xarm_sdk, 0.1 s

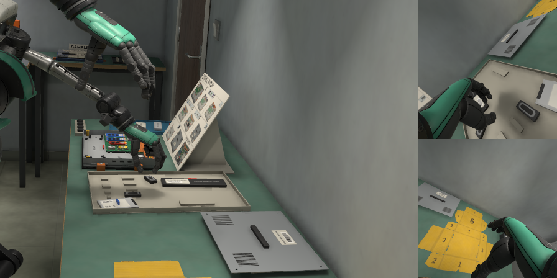R 438 -196 443, 0 0 -100, 100 0 0, 96, tips 15 -12 123, 21 106 124, 4 106 125, -13 107 122, -28 104 102. L 413 460 72, 14 0 -99, -99 7 -14, 29, tips 15 -25 125, 24 -69 125, 6 -69 125, -10 -40 67, -21 -39 60. Base. Camera 650 -1223 658, -4 96 -27, 99 6 8
right.set_servo_cartesian([438.2, -195.8, 443.0, 180.0, 0.1, 90.0])
right.set_gripper_position(850)
right.move_thumb(15.0, -12.0, 123.1)
right.move_index(21.1, 105.6, 124.2)
right.move_middle(3.9, 106.3, 125.3)
right.move_ring(-12.5, 106.7, 121.6)
right.move_little(-28.1, 104.4, 102.2)
left.set_servo_cartesian([413.1, 459.6, 71.9, -172.1, 0.4, -94.2])
left.set_gripper_position(258)
left.move_thumb(14.6, -24.9, 124.6)
left.move_index(23.6, -69.4, 125.5)
left.move_middle(6.3, -68.6, 125.4)
left.move_ring(-9.5, -39.9, 66.5)
left.move_little(-21.3, -38.9, 60.0)
base.move(0.0, 0.0, 0.0)

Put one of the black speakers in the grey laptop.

right.set_servo_cartesian([438.0, -195.4, 442.9, 180.0, 0.1, 90.0])
left.set_servo_cartesian([410.3, 452.6, 70.5, -172.6, 0.2, -83.7])
left.set_gripper_position(260)
left.move_thumb(14.6, -25.1, 124.6)
left.move_index(23.6, -69.9, 125.5)
left.move_middle(6.4, -68.5, 125.4)
left.move_ring(-9.6, -40.0, 66.6)
left.move_little(-21.2, -39.3, 59.8)
